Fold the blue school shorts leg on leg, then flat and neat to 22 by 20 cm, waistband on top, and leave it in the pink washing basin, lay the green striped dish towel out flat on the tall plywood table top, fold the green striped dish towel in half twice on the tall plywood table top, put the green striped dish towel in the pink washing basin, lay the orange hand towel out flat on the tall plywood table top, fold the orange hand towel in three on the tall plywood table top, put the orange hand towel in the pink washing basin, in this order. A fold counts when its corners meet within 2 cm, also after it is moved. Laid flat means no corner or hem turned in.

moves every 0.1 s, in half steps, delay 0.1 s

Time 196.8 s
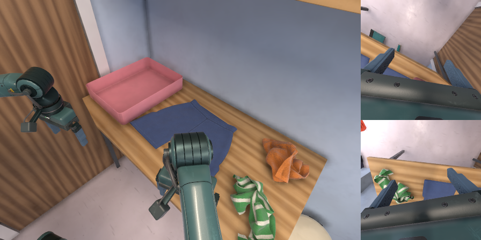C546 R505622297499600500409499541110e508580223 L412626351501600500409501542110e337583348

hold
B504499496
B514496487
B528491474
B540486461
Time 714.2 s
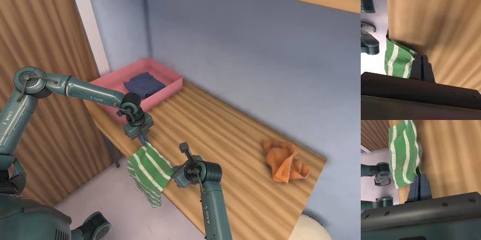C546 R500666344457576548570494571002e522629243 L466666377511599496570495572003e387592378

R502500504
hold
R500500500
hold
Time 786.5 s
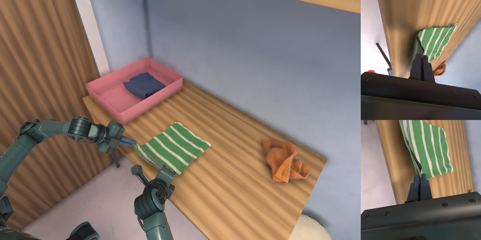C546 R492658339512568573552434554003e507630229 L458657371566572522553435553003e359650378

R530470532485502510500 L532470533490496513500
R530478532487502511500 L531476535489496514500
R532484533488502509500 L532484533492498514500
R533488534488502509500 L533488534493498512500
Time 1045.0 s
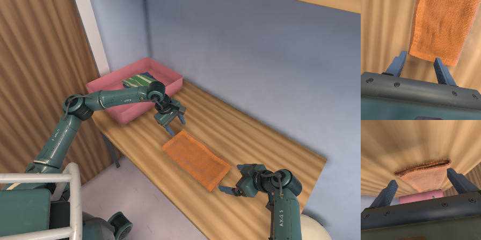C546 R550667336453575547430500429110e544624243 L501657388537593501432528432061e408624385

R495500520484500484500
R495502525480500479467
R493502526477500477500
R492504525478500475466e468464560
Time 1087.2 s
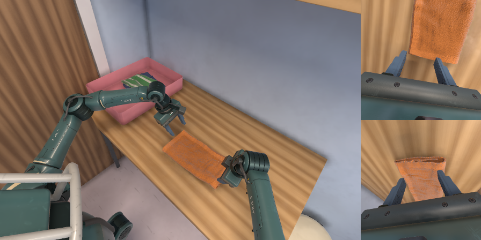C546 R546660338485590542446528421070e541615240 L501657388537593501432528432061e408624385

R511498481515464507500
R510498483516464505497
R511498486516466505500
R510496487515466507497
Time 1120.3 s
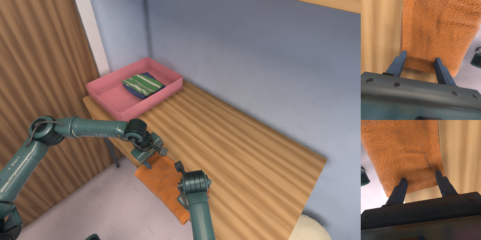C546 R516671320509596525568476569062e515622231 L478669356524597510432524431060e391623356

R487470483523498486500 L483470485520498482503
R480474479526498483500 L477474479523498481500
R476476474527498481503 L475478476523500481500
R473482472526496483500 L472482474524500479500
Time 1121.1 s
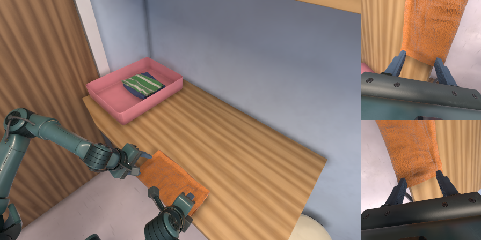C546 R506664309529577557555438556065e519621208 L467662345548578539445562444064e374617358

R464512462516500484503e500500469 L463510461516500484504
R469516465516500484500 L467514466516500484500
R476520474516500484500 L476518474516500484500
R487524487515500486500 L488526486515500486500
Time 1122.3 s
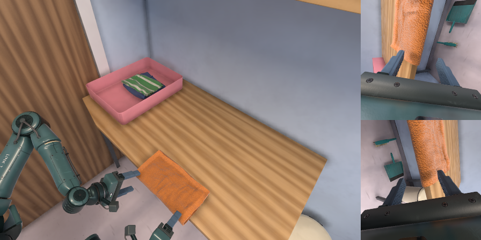C546 R499677301545552572537415538071e522631206 L460676338564553555462584462071e376624361

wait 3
R502502501 L502500501
R504502505 L504502505
R508504507 L508504507
R508504510 L508504510
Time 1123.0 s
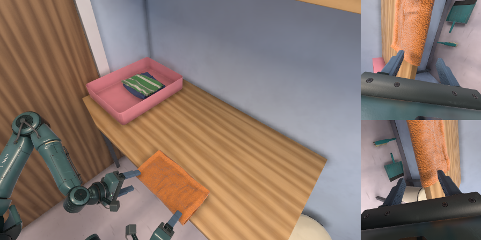C546 R499678302545552572537415538071e522632206 L461676339564553555462584462071e376624361

R508504510 L508504507
R507504509e499496502 L507504509501500498500e503498499
R507504509e502498501 L507506509
R508502507 L508504510
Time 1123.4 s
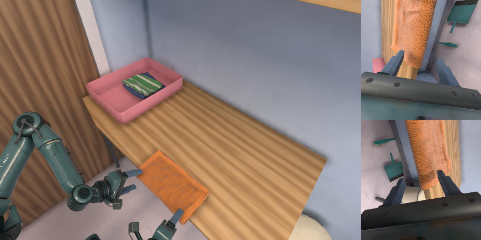C546 R501679304545552572537415538071e522632207 L463677340564553556463585462071e377624361

R509502508502500501500 L509504508
R508502510 L508502507
R507504509 L508502507
R507502509 L507502509
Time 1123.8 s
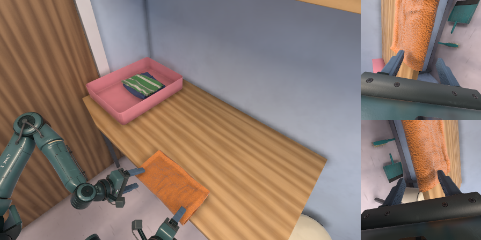C546 R503679306544552573538415538071e522632207 L464677342564553556463585462071e377625361

R509502508 L508504507
R508502510 L509504508
R507502509 L509502508
R507502509 L508502510
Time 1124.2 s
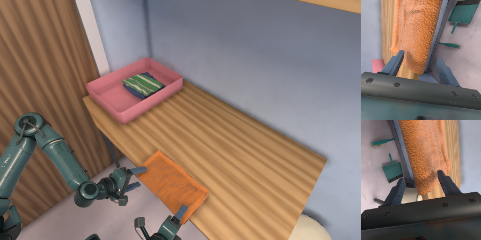C546 R504680308545552573537415538071e522633208 L466678344564553555463585462071e377626361

R507502509 L507502509
R507502509 L507502509
R508500507 L509500508
R508500507e499494502 L509500508
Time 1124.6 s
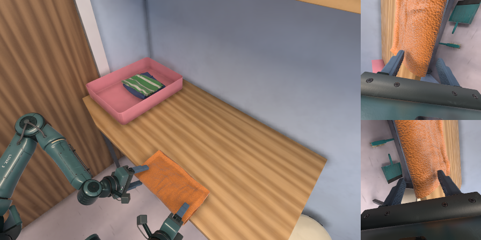C546 R506680309545552573538415538071e522633209 L468678346564553556463585462071e377626361

R508500507e498494503 L508500507
R505500508e500496504 L506500506
R504500505500500500486 L506498506500500500486
R502496504 L504496505
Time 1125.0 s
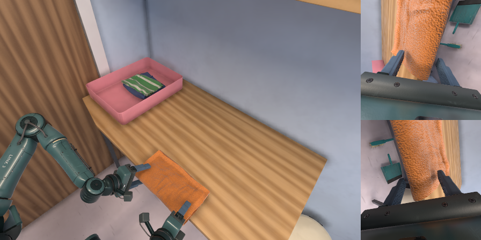C546 R507680311545552573538415538067e522632209 L469678347564553556463585462066e378626361

R502492501 L501494503
R502488501 L500488500
R500488500501500498481 L499488497500500500481
R498490496 L498490496
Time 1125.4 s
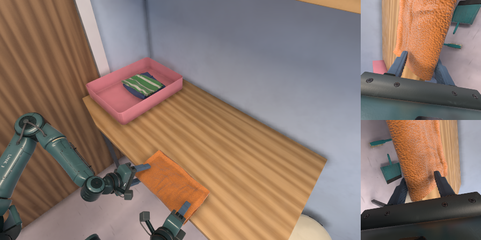C546 R507678311545552573537415537048e522631209 L469676347564553555463585462048e377625361

R494492494 L494492494
R495494492500500500485 L494494494500500500485
R494496494 L494496494
R496498495 L495496497
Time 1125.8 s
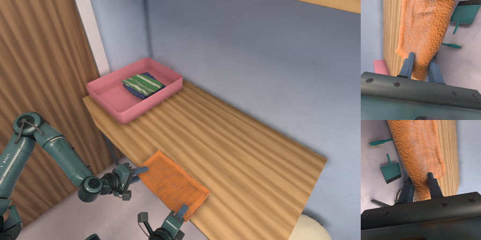C546 R506677310545552573537415537024e522631208 L468675346564553555463585462024e376624361

R497498498
L500500500
hold
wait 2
R498504499499500502490 L498504499500500500490
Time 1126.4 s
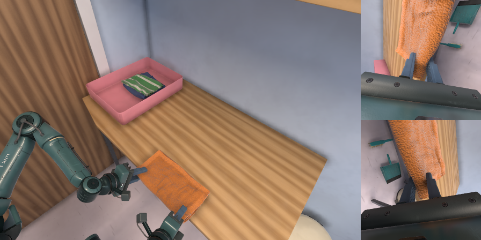C546 R506676309545552573537415537024e522631208 L468674346564553555463585462024e376624361

R499506497499500502490 L498506496500500500490
R499506497500500500490 L498506496500500500490
R498504499500500500493 L499504497500500500493
R498502499500500500494 L498504499500500500493
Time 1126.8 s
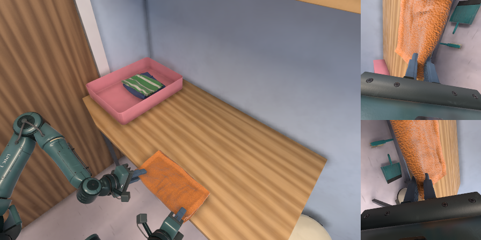C546 R506677309545552573537415538009e522631208 L468675345564553556463585462011e377625361

L500502500500500500495
L500500500500500500495
R500502500 L500500500500500500495
hold
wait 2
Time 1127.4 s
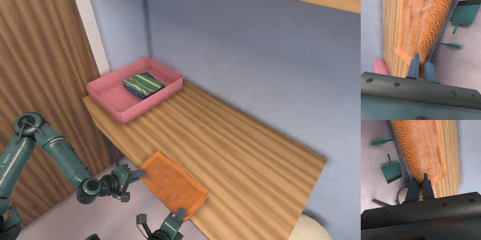C546 R505677309545552573537415538009e522631208 L467676345564552556463585462010e377625361

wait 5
R502496501497500501500 L500496500499500502500
R502490501496500502500 L502490501498500503500
R502482504495500504500 L502482504495500504500
R502478504495500504500 L504478505495500504500
R504472505494500506500 L504470505494500506500e492474490
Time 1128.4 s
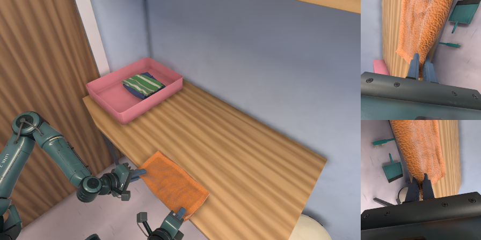C546 R506675309543555571539417540008e521629208 L468673346563555554461583460009e375623360

R506466506491500507500e492468493 L506466506493500508500
R508462507490500508500 L508462507490500508500
R508460510489500510500 L510460511489498510500
R510460511489500510500 L512460512489498510500
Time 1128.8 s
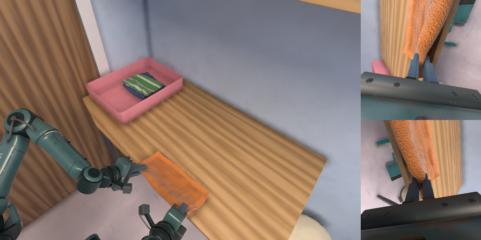C546 R507668311540561568544422545008e519623207 L469666347560562551456578456009e374617358

R512460512489500510500 L512460514489500510500
R513460513489500510500 L512460514489500510500
R515460514489500510500 L513458513489500510500
R514458515489500510500 L514458515492500509500
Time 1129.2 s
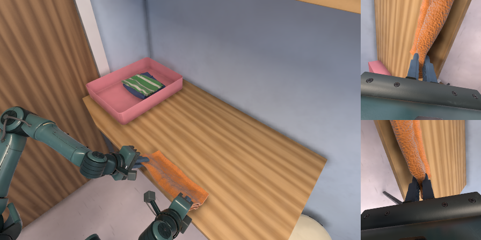C546 R510659314535569563549429550008e518618209 L472657350554570546451571450009e374614357

R514458520490500508500 L513458517493500508500
R514456523491500507500e487476525 L511456521491500507500
R514456523491500507500e486476527 L513456522490500508500
R510464522492500509500 L512464523492500509500
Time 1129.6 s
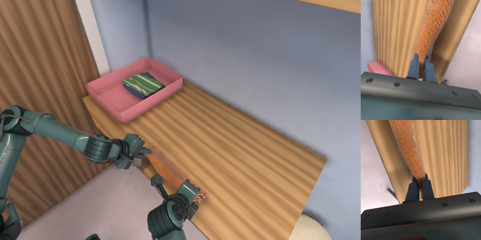C546 R513650318531575558553436555008e515614214 L474648353550576541447565445009e376611355

R508472521492500509500 L512472523493500508500
R503482518494504506500 L510480527494504506500
R498488515496510502500 L509490528497508505500
R494494517498512503500 L506496529499510502500
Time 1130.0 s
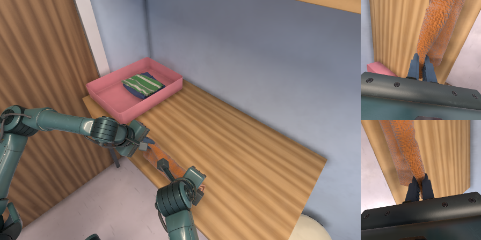C546 R514645322528580554558441557008e513611220 L477643358547581536442559444009e379611355

R491496518498514503500 L506496529499512502500
R488496521499514502500 L503494534499514502500
R487496522499514502500 L502496536499514502500
R483496525499514502500 L500498539499514502500
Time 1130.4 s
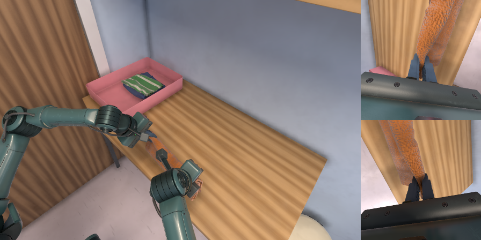C546 R512643326531581550564443552008e510609227 L478642365548582531436557449008e378614356

R481498528499514502500 L498498538499514502500
R478498529499514502500 L496496542499512502500
R475498530499514502500 L495498544499512502500
R472498532499514502500 L494498545499514502500
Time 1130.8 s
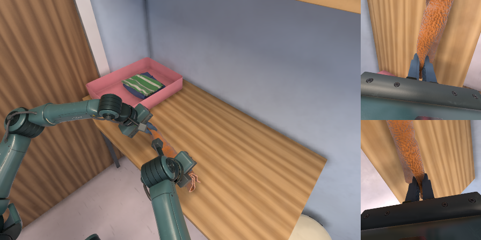C546 R508643332535582546570444546008e505607235 L477641374550583525431556454008e377617358

R469498533499514502500 L490498548499514502500
R468498534499514502500 L489498549498514503500
R467498536499512502500 L489498549498514503500
R467500536499512502500 L489500549501512503500
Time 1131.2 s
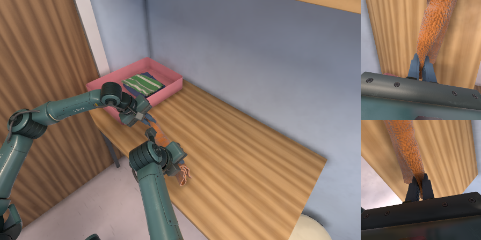C546 R501642339539583541574446539008e498605246 L476640384551584519426554461008e378619359

R469500533499512502500 L489500545501512503500
R472500527501510503500 L491498539499510502500
R477500523501508503500 L492500533500508500500
R483500518500506500500 L493500526500506500500
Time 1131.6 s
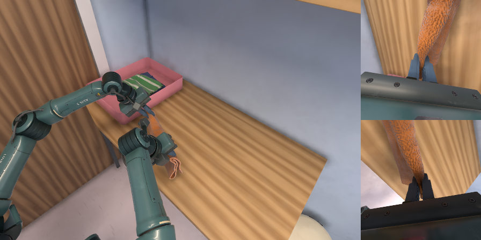C546 R495643346540583538578447533008e492605254 L474640393551585514422553467008e380621359

R487498513500504500500 L496500519500504500500
R493498508 L497498510
hold
hold
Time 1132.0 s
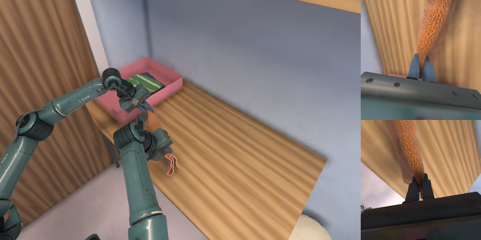C546 R493642348541584537579447532008e489605256 L473641396552584513421553469008e381622359

hold
hold
hold
hold
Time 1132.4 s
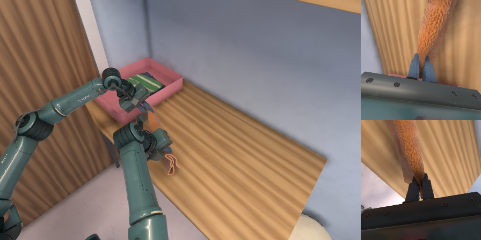C546 R493642348541584537579447532008e489605256 L473640396552584513421553468008e381622359

hold
R500492500e497486498 L500492500e501486498
R500480500e497472498 L500480500e501472498
R498464499e498462499 L501464498e501462498
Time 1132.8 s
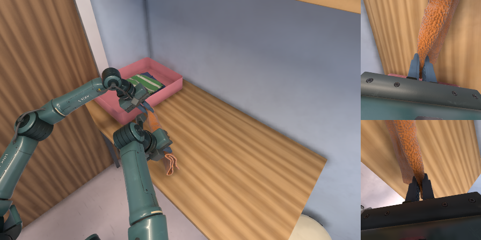C546 R493641348541584537579447532008e489603256 L473639397552584513421553468008e381619358

R498456499e499458502 L501456498e504458498
R500448500e497456501 L500450500e507454497
R500452500e497458501 L500454500e504456498
R500458500e499460502 L500458500e503460499
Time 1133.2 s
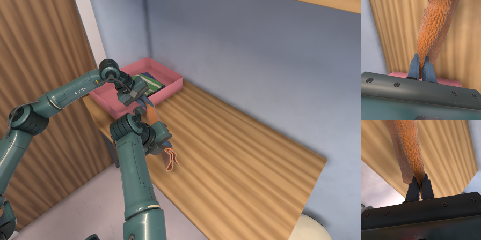C546 R493631348541584537579447532008e488594256 L473629396552584513421553468008e381609358

R500464500500502500500e502462501 L500464500e502462501
R500462500e502460501 L500462500e502460501
R500460500e500458500 L500460500e500458500
R500460500e500458500 L500458500e500458500
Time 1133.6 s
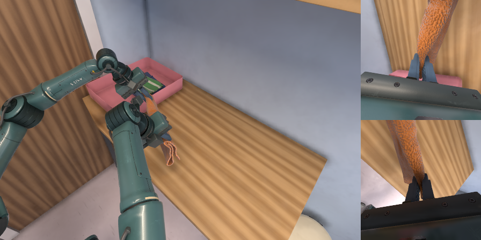C546 R493623348541584536579447531008e488585256 L473621396552584513421553468008e381601358

R500456500e500456500 L500456500e503456499
R500458500e501458498 L500458500e500458500
R500456500e500458500 L500458500e500458500
R500458500e501458498 L498458499e500458500
